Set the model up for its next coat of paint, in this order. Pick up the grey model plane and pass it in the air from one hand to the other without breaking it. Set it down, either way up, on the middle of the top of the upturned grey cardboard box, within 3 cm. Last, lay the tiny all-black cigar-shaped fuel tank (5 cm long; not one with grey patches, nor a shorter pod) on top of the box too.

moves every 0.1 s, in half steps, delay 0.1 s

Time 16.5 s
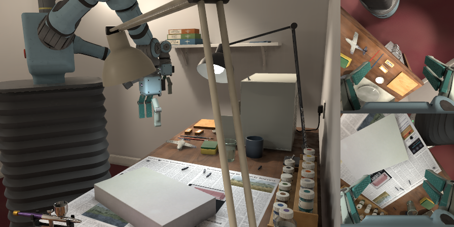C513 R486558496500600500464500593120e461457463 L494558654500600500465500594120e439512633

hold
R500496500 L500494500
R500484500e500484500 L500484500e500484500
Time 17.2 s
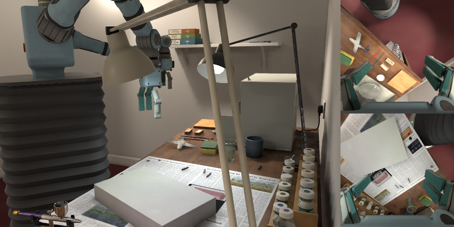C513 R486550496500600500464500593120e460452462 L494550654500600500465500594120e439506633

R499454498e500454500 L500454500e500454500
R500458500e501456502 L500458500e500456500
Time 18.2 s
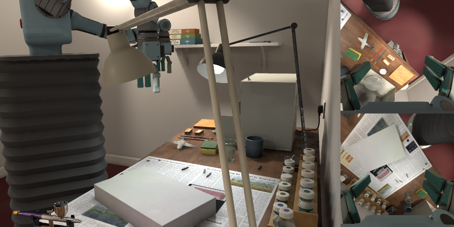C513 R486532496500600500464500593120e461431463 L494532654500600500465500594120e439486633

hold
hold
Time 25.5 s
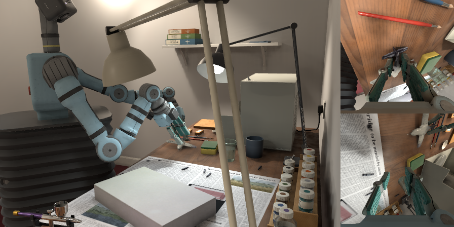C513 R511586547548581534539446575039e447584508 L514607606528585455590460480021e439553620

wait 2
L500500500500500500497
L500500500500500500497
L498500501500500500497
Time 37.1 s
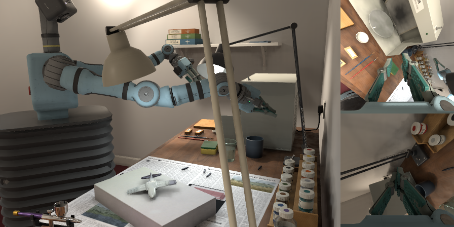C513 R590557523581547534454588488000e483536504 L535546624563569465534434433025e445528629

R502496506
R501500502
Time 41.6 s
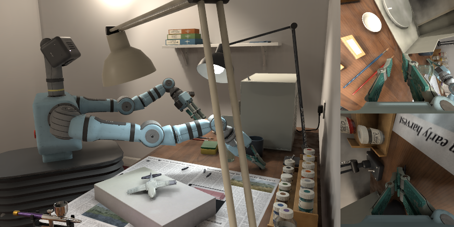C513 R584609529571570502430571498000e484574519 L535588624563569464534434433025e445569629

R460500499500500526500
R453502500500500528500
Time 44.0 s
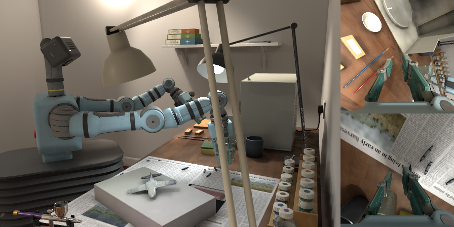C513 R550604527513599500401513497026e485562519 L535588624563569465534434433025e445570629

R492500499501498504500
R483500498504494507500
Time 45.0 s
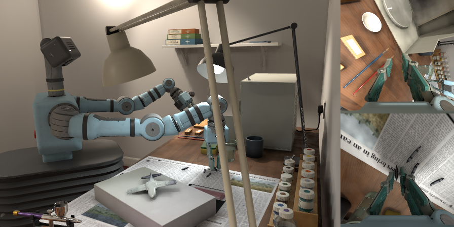C513 R542608526499600507401500489015e485568516 L535588624563569465534434433025e445569629

R500508500
hold
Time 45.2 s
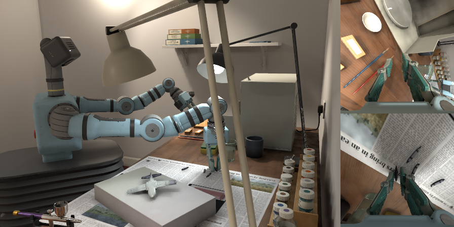C513 R542609526499600507401500489015e485569516 L535588624563569465534434433025e445569629

R502508499501500502485
hold
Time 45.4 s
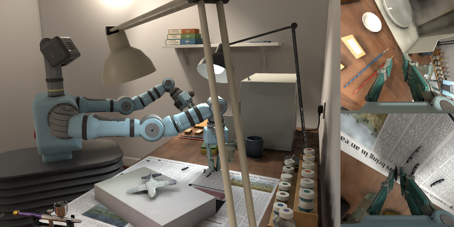C513 R541609526499600507401500489015e485569516 L535588624563569465534434433025e445570629

hold
R503506500
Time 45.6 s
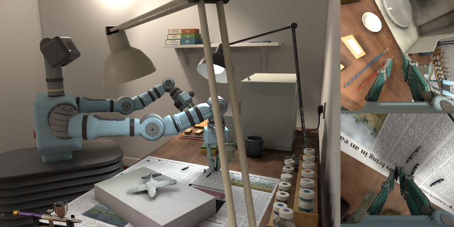C513 R541609526498600507401499489007e485568516 L535588624563569464534434433025e445570629

hold
hold
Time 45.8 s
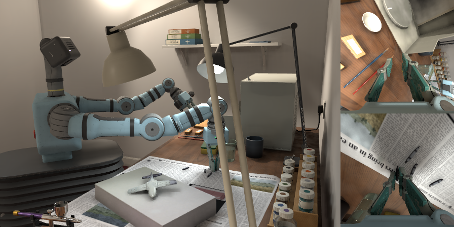C513 R541609526498600507401499489006e485568516 L535588624563569465534434433025e445570629

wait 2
R503502500e499504498 L500496500e499498498
R503488500e499490498 L500482500e499486498
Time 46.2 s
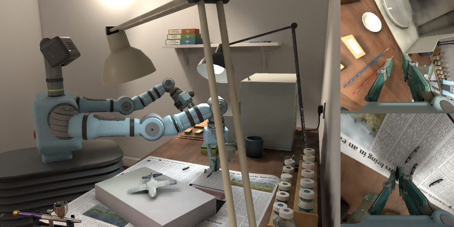C513 R541609526499600507401499489006e485568516 L535588624563569464534434433025e445570629

R503472500e499474498 L502468499e499470498
R500460500e497464500 L500460500e499464498
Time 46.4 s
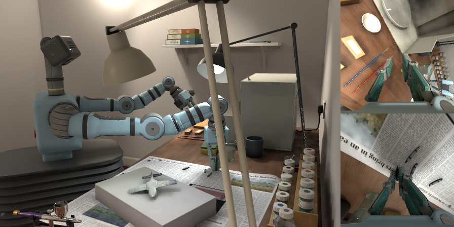C513 R542607526499600508401500489006e485567516 L535585624563569465534434433025e445568629

R497464500e497468500 L498466501e499468498
R498482501e499482498 L498482501e497480500
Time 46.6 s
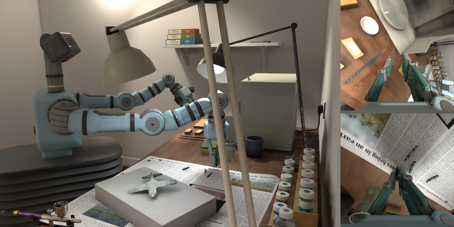C513 R542603526499600508401500489006e485563516 L535581624563569465534434433025e445564629

Re497492500
hold
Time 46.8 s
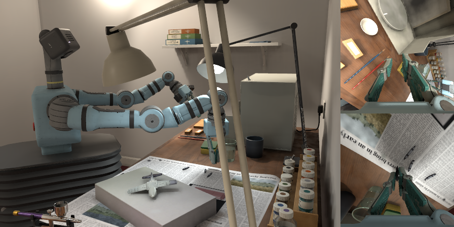C513 R542602527499600508401500489006e485561516 L535579624563569465534434433025e445562629

hold
hold
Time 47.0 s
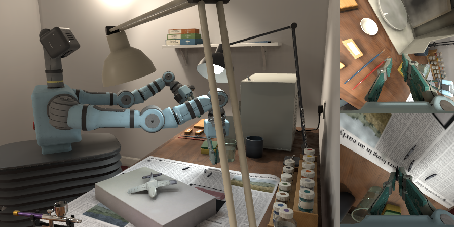C513 R542602527499600508401500489006e485561516 L535580624563569465534434433025e445562629

R504494486503496495500
R511492470510492490500
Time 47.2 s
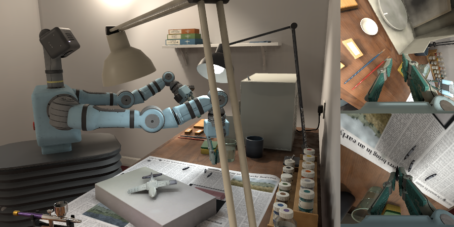C513 R542602526499600508401500488006e485561516 L535580624563569465534434433025e445562629

R518490449514486486500
R520484429516482479500
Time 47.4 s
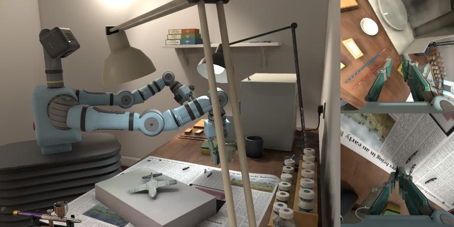C513 R543601522503599512401505484006e485563513 L535580625563569464534434433025e445562629

R513480412515482474500
R504478401511482473500
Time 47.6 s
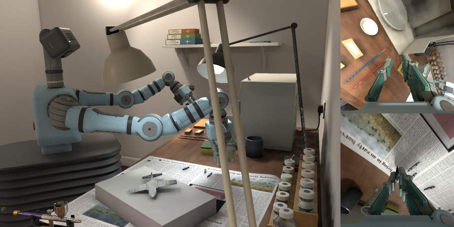C513 R545599514511598518404515478006e484565506 L535580624563569464534434433025e445562629

R493480397508486478500
R482480396505490481500
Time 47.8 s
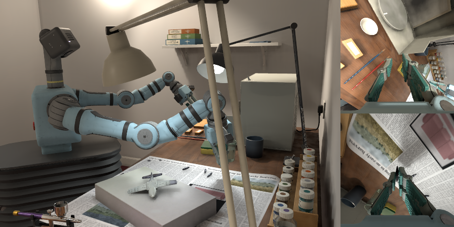C513 R546597504519596522407525473006e482569496 L535580624563569464534434433025e445562629

R470482398501492486500
R461482402498494491500
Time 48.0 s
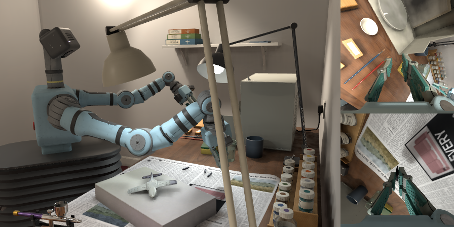C513 R543594493525594524410532471006e479572486 L535580624563569464534434433025e445562629

R452482407498496494500
R446482410495496497500
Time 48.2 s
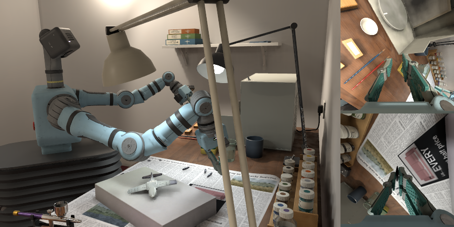C513 R539592482528593524412535468006e475573477 L535580624563569464534434433025e445562629

R436482413493496501500
R431482420492494506500
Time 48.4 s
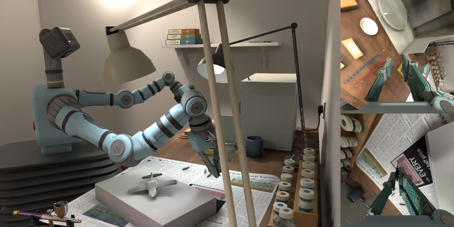C513 R533591473529593522413535466006e469572467 L535580624563569464534434433025e445562629

R428484425492492509500
R430490431492488512500
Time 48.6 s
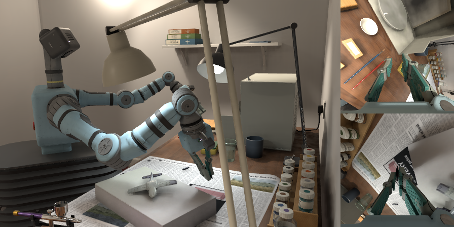C513 R526589465527594520413533463006e462570459 L535580624563569464534434433025e445562629

R438500440491484515500
R449510451494482515500
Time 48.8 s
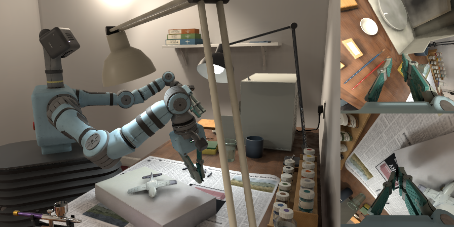C513 R519588458523596518414528458006e456566452 L535580624563569464534434433025e445562629

R465514464496486511500
R477512475496490508500
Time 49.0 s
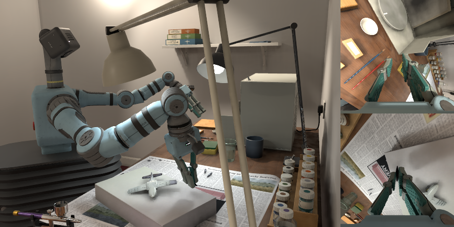C513 R514589453517597518416524452006e453563449 L535580624563569464534434433025e445562629

R488506489498494504500
hold
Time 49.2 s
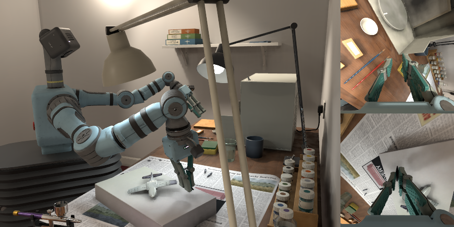C513 R512590451514597518417521449006e451562448 L535580624563569464534434433025e445562629

hold
R500502500
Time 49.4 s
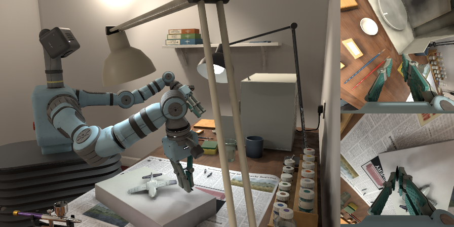C513 R512590451514597518417521449006e451562448 L535580624563569465534434433025e445562629

R499506498
R499512498
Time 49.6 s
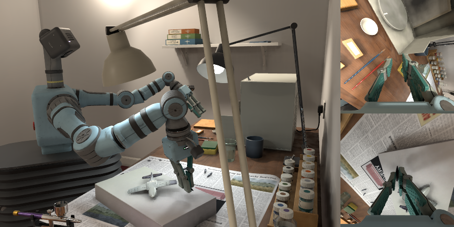C513 R512591451514597518417521449006e451562448 L535580624563569465534434433025e445562629

R500514500
R500516500
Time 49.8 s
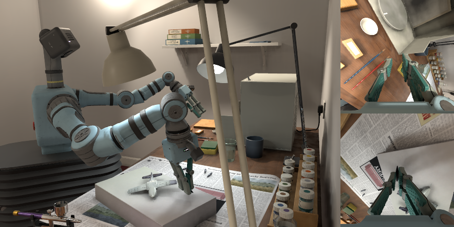C513 R512592451514597518417521449006e450561447 L535580624563569464534434433025e445562629

R498516501
R498512501
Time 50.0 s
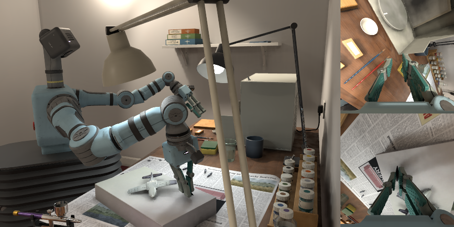C513 R512594451514597518417521449006e449561447 L535580624563569464534434433025e445562629

R500506500500500500510
R500502500500500500509
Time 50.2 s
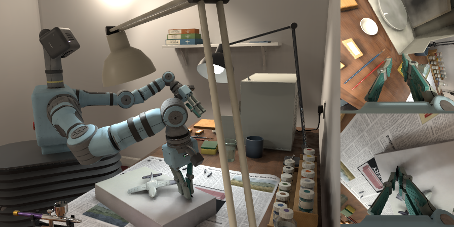C513 R512595451514597518417521449007e448560446 L535580624563569465534434433025e445562629

R500500500
hold
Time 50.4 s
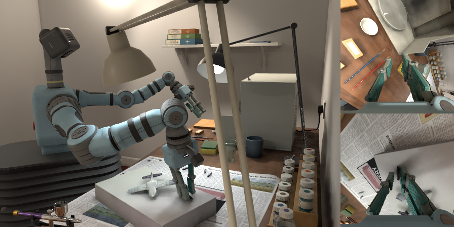C513 R512596451514597518417521449015e448560446 L535580624563569465534434433025e445562629

hold
hold
R500492500
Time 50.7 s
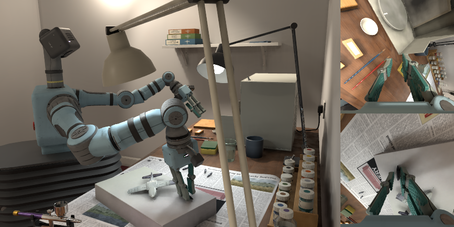C513 R512596451514597518417521449015e448560446 L535580624563569465534434433025e445562629

R500484500
R507472499502504496500
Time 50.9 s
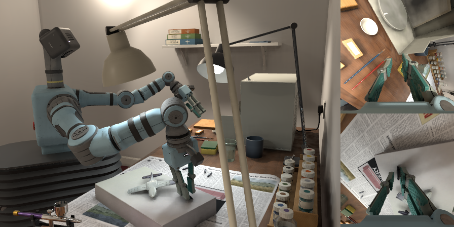C513 R512594451514597518417521449015e448561446 L535580624563569465534434433025e445562629

R517462496505508491500
R533454493510512484500
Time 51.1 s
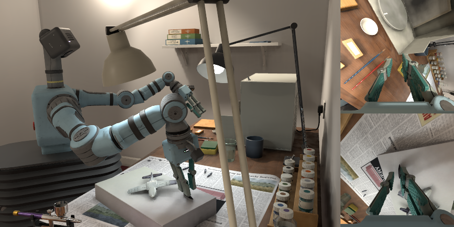C513 R513592451515597518417522450015e450561447 L535580624563569465534434433025e445562629

R546450490513516479500
R551452489515518477500
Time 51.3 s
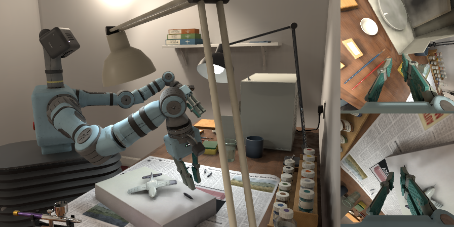C513 R517586450523595522416531456015e452561449 L535580624563569465534434433025e445562629

R549456488514518476500
R539466491509514480500
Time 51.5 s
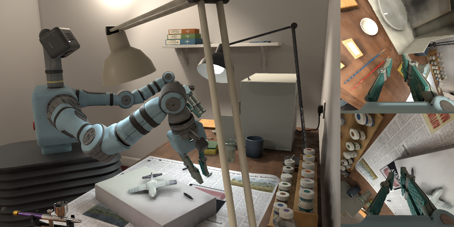C513 R521582449530592525416538461015e456561451 L535580624563569465534434433025e445562629

R526476494506510485500
R515488496
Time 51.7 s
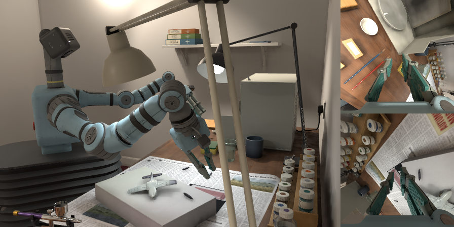C513 R526578448539588527417546468015e457560452 L535580624563569465534434433025e445562629

hold
R502498499
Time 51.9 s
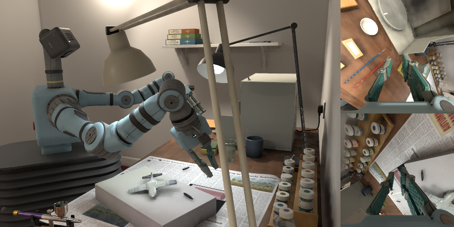C513 R527577447541587528418548470015e457560452 L535580624563569465534434433025e445562629

hold
hold
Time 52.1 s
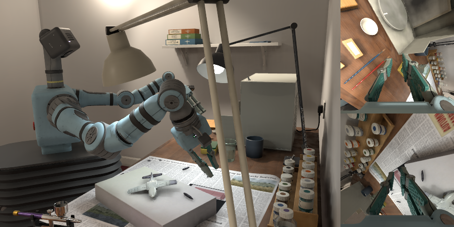C513 R527577447541587527418548470015e457560452 L535580624563569465534434433025e445562629

hold
hold
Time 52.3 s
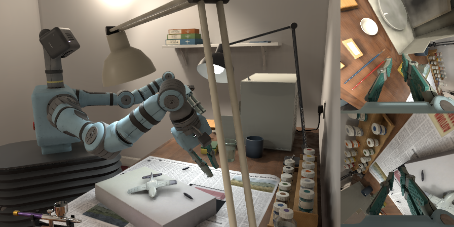C513 R527577447541587527418548470015e457560452 L535580624563569465534434433025e445562629

hold
hold
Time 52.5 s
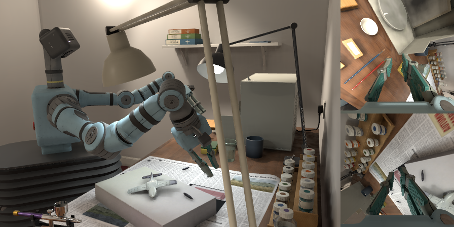C513 R527577447541587527418548470015e457560452 L535580624563569465534434433025e445562629

hold
hold
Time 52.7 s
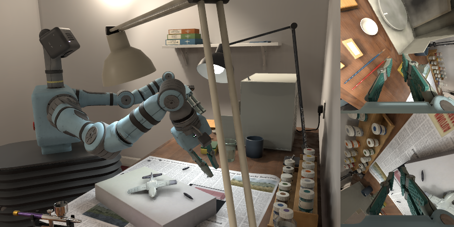C513 R527577447541587527418548470015e457560452 L535580624563569465534434433025e445562629

hold
